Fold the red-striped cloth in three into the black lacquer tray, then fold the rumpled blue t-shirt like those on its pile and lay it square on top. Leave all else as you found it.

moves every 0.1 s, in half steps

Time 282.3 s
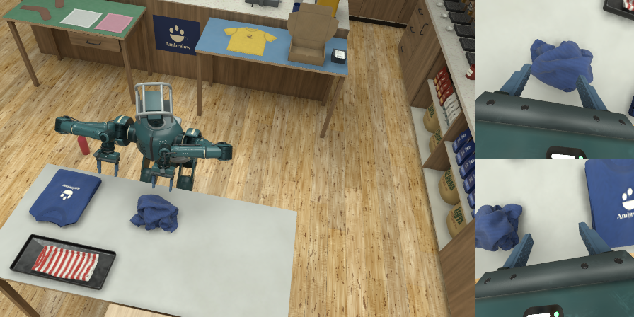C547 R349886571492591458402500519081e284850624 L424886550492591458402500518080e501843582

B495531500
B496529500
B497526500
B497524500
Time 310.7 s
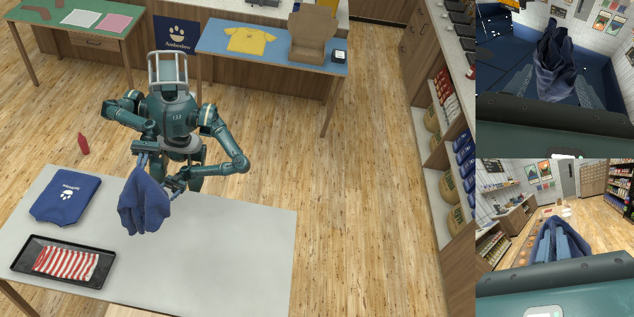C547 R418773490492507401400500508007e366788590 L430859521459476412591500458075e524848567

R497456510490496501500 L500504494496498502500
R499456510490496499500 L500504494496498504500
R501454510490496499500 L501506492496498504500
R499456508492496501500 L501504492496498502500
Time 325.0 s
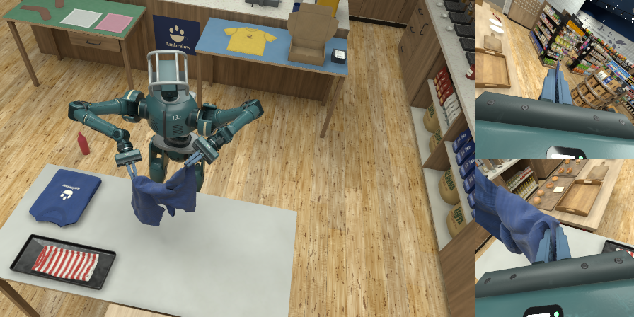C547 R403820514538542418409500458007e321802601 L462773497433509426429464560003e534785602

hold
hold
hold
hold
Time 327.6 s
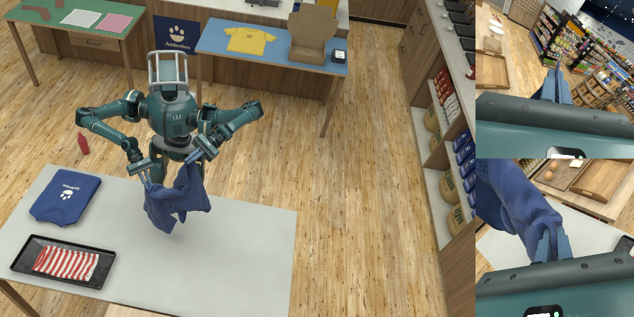C547 R418832512546557432418500443015e331804592 L462769497433509426429464560003e534786601

L500496500
R500502500500500500511 L500494500e502504496
Le502506494
R500502500500500500511 L502496500
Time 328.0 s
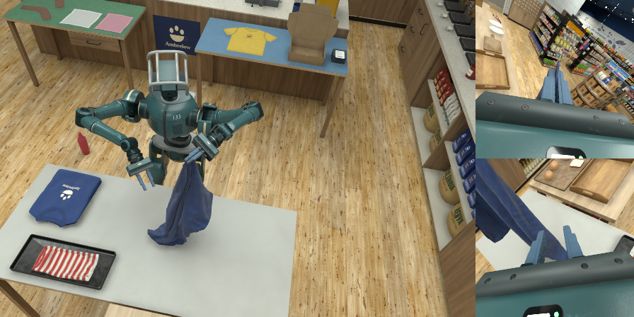C547 R418832512547557433418500443031e331804592 L462768497433509426429464560003e534787600

R500502502 L500496500
R500502502500500500511 L498494500e502504496
R500502500 L498494502e502506494
R500504500500500500503 L502494500e502506496
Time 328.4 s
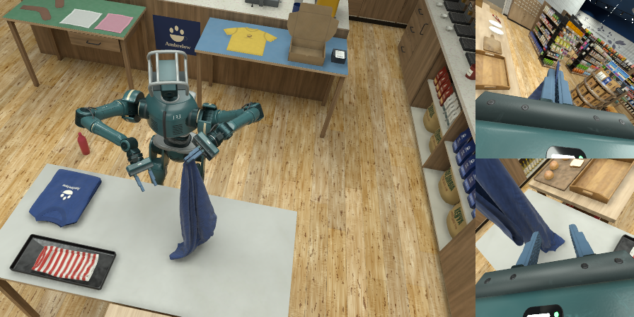C547 R418833512547557433418500443052e331804592 L462767497433509426429464560003e535787599

R496504506498498498500 L500490500e498504496
R491504511496496496500 L496484502e496500494
R482504521492492493500 L492478503e492496495
R478504530489488491503 L492474503e490494495
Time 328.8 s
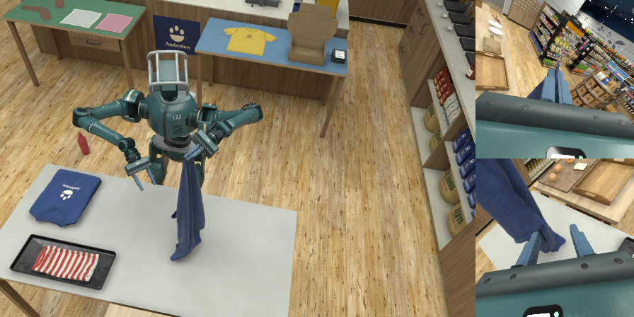C547 R416834515552553432420501440055e327806594 L461764497433509426429464560003e534787598

R471506538487486487500 L490470501e489494491
R469506542487484485500 L490468501e489494489
R466506546485482485500 L490466501e487494489
R466506548485480485503 L488466503e485496487
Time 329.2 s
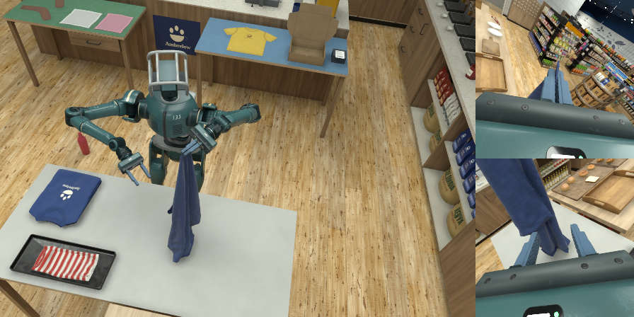C547 R409835525565539435429502430058e313814603 L459756497433509426429464560003e531786596

R466506548485480485500 L488466503e485496487
R467506544485482487500 L490468503e487496487
R471506540487484489500 L492472503
R475504534489486489500 L492476503
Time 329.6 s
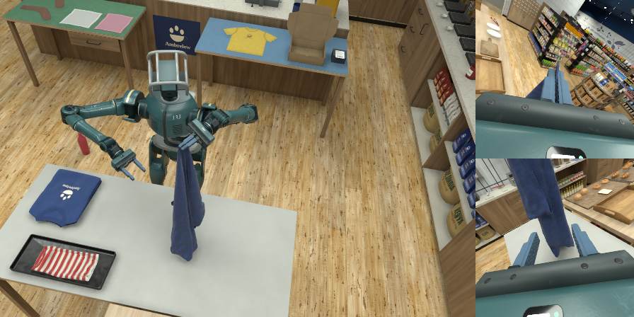C547 R402836534576525441438501421058e303821614 L456750498433509426429464560003e528785593

R482502525491490491500 L494482502
R489502515494494496503 L496488500
R495500508
hold
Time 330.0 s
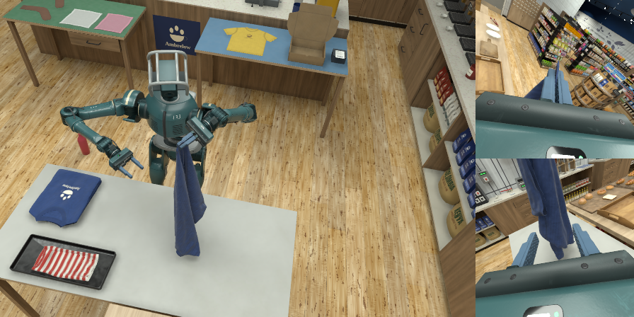C547 R400836537579521443442500419061e300828618 L456748498433509426429464560003e526784593

hold
hold
hold
hold
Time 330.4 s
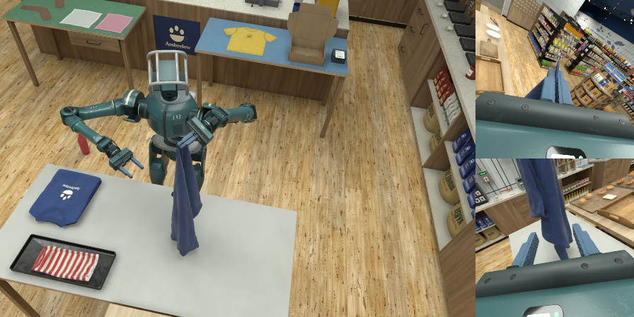C547 R400836537579521443442500419061e300828618 L456748498433509426429464560003e526784593

hold
hold
hold
hold
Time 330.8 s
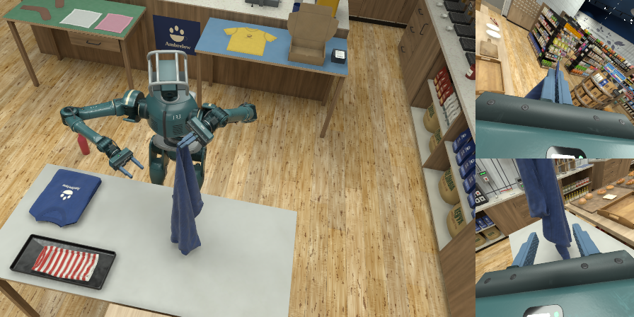C547 R400836537579521443442500419061e300828618 L456748498433509426429464560003e526784593

hold
hold
hold
hold
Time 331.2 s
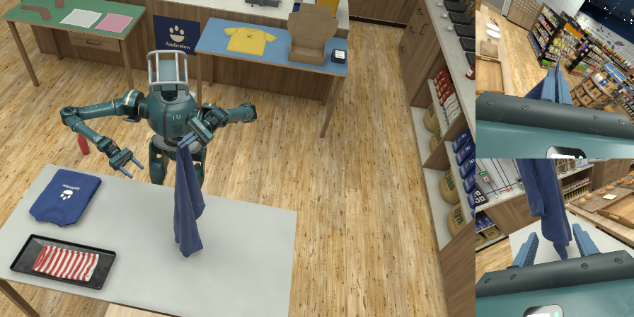C547 R400836537579521443442500419061e300828618 L456748498433509426429464560003e526784593

hold
hold
hold
hold
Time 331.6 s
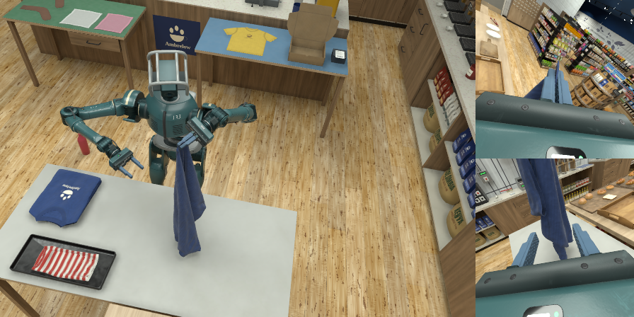C547 R400836537579521443442500419061e300828618 L456748498433509426429464560003e526784593

hold
hold
hold
hold
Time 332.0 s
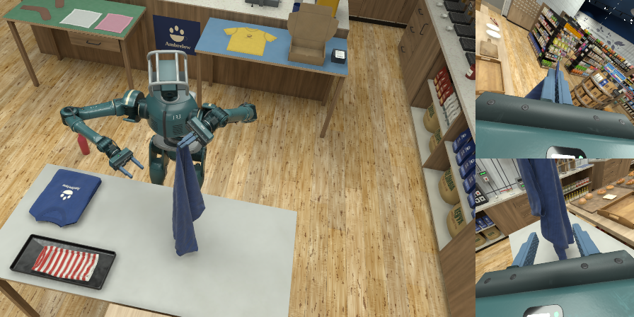C547 R400836537579521443442500419061e300828618 L456748498433509426429464560003e526784593

hold
hold
hold
hold
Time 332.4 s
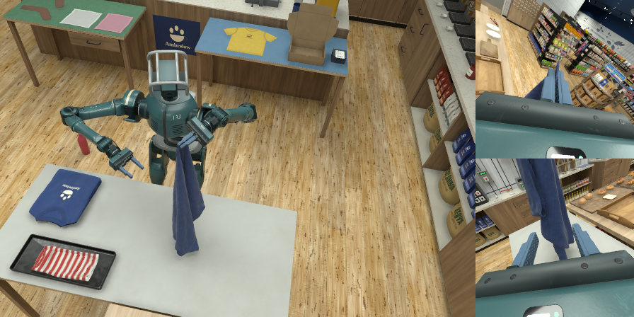C547 R400836537579521443442500419061e300828618 L456748498433509426429464560003e526784593

hold
hold
hold
hold
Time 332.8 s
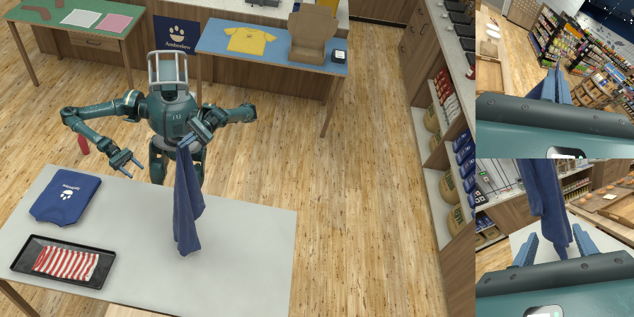C547 R400836537579521443442500419061e300828618 L456748498433509426429464560003e526784593

hold
hold
hold
hold
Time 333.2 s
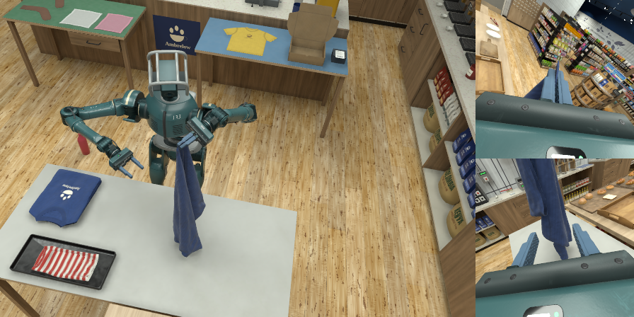C547 R400836537579521443442500419061e300828618 L456748498433509426429464560003e526784593

hold
hold
hold
hold
